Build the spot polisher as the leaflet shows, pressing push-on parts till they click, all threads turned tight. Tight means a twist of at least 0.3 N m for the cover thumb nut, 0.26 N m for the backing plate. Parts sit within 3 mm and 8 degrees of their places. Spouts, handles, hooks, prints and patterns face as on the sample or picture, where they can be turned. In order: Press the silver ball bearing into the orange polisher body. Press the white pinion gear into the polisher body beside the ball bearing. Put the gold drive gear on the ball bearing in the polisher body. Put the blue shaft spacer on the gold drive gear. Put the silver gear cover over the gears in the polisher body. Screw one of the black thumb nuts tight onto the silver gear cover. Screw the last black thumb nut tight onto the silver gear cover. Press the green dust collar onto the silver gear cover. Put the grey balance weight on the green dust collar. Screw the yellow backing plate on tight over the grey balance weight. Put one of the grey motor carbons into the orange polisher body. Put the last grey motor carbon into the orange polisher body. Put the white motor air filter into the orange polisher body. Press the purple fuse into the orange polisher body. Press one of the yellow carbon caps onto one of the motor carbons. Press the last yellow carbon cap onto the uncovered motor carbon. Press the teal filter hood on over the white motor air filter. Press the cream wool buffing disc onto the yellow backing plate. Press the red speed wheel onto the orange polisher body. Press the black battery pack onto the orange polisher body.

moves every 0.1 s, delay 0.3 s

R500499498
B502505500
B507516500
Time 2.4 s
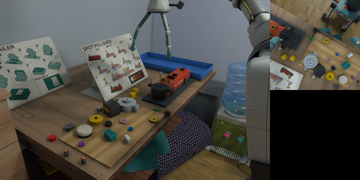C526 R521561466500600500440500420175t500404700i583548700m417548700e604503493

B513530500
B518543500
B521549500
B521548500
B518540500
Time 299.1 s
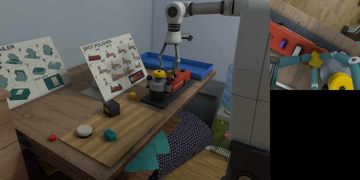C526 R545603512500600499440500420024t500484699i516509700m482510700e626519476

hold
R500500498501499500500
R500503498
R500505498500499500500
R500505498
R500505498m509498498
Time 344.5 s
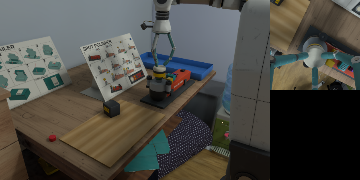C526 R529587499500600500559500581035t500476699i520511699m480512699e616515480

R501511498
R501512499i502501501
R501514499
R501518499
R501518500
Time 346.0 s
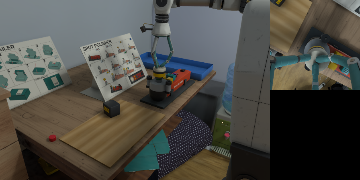C526 R528589498499600499559501581016t500481696i510506696m489506696e616516480

R491478491t500498501i508505502e493491502
R476481480501503500500t500502500i501501500m500501500e482490504
R463494470501504500500i496498500m503498500
R454508464500506500500
R451514462500507500500m502498500
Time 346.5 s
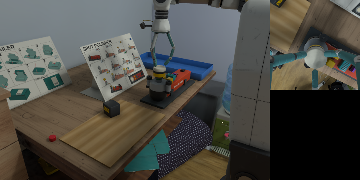C526 R527585498500600500560501580047t500472700i527515700m474516700e615515480

R451517462500507500500
R451517461500507500500
R451518462500508500500e451503501
R451518462500509501500e449501498
R451518462500509501500
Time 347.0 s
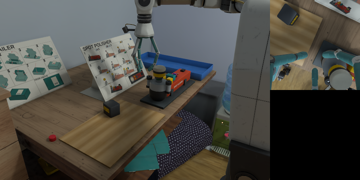C526 R507589483500600500567500574040t500474700i523513700m477513700e598513483

R451517462500509501500
R451518462500509501500
R451518463500510500500
R451518463500510501500
R451517462500510501500
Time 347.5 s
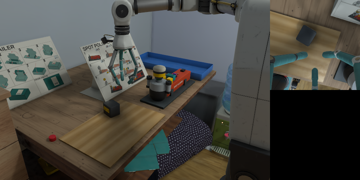C526 R484597467500600500577500564040t500474700i523513700m477513700e574514482

R451517462500509501500
R451517462500509500500
R451518462501509501500
R451518462501509501500
R452518462501509501500e452511465
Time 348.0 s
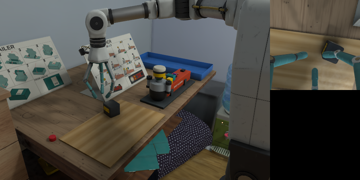C526 R462606451501600500585500552040t500474700i523513700m477513700e549519475

R451517463500508501500
R451517463500507501500
R452518463500507501500
R453518463501506501500
R456520465501506501500
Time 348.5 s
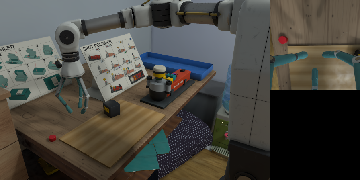C526 R440614435501600500592500540040t500474700i523513700m477513700e526524460

R466522473
R479523483500503501500
R491517492
hold
hold
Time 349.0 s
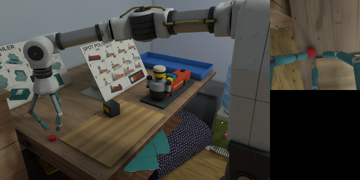C526 R421623421501600500595499532040t500474700i523513700m477513700e508532438

hold
R500507500
R500514500
R501519499
R501517499t500503500i497498500m503498500
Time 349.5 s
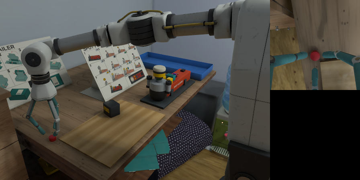C526 R419627420500600500595500531040t500474700i523513700m477513700e506535434

R501511499t500505500i495497500m505497500
R500505499t500505500i495497500m505497500
Rt500505500i495497500m505497500
Rt500505500i495497500m505497500
Rt500505500i495497500m505497500
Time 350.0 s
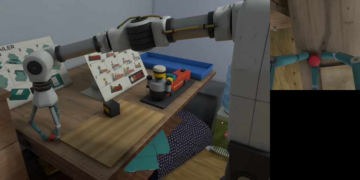C526 R419634420500600500595500531030t500478700i518511700m482510700e506539431

Rt500502500i497498499m503498499
Rt500506498i492495497m508495497
R501497499t500509497i488493495m512493495
R501487499
R501474499t500508497m511494496
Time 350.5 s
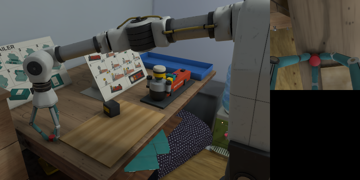C526 R419634420500600500595500532024t500481700i515509700m484509700e506539431

R503457501
R507445505
R516440512
R525443520
R534451528
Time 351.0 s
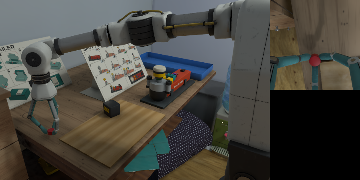C526 R420624421500600500595500531022t500482699i515509700m485509700e506535434

R540459534
R545468538
R548475540
R550481542
R551485543
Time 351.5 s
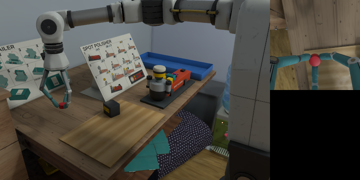C526 R432602432499600500595501531022t500482699i515508700m485509700e518521452

R551488543
R550488543e549493529
R550489542e552491526
R550489543e553493523
R551489543
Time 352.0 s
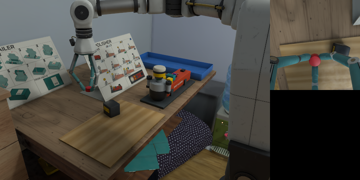C526 R457595453499600500595501532022t500482699i515508700m485509700e544515473

R551489543
R551489543
R551489543
R551489543
R550489543i488494496m510493496
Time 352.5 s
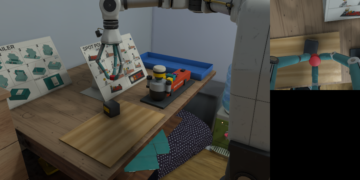C526 R477591471499600500595501531022t500482699i515508700m485509700e564513480

R550489543
R550489543
R550489543e543499499
R551488543e542498497
R551488543e541499495
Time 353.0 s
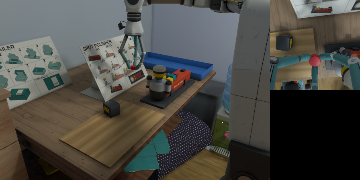C526 R500586490499600499595501532022t500482699i514509700m484508700e587513483

R551489542501500499500
R551489542
R550489543
R550489544
R551491543
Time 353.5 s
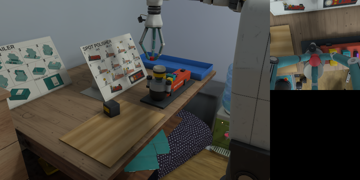C526 R523582510500600500595500532022t500482699i514509700m484508700e606512482

R551494543
R551499542
R549509541
R546520538
R534536528
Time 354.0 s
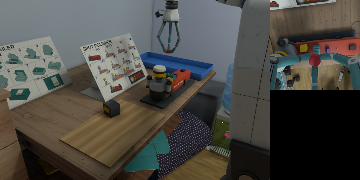C526 R545579529500600500595500532022t500482699i514509700m484508700e618514479

R521551517
R510559507t500507498i489493496m512494496
R504559502
R501550499e494509502
R500538498
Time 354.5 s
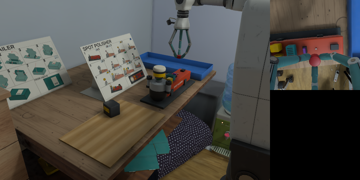C526 R562596543500600500595500532022t500482699i514509700m485508700e623518477

R500520498
R500508498
hold
hold
hold
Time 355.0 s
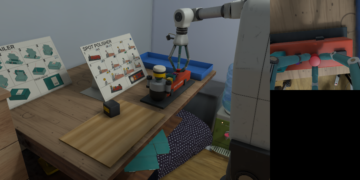C526 R562612544501600500595499532022t500482699i515508700m485509700e621521478

hold
hold
R499497498
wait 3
R501500498
R501502497
R501503497
R500503498
